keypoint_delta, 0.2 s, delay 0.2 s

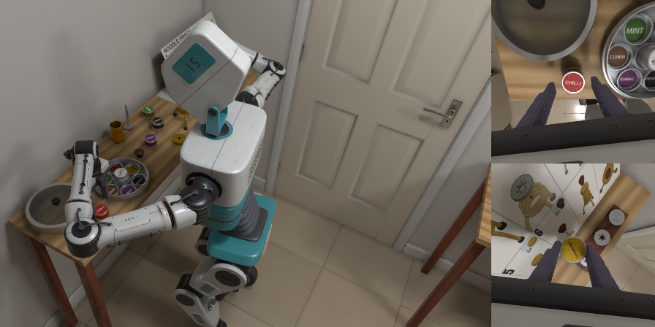R -66 1162 1682, 0 93 36, 100 0 1, 49. L -402 1227 951, 0 100 0, 35 0 94, 70. Base. Camera 1305, 6 72 69, 100 -9 0

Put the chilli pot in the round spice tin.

R448501422502500496486500502 L500500501500500499500499499 B500500500
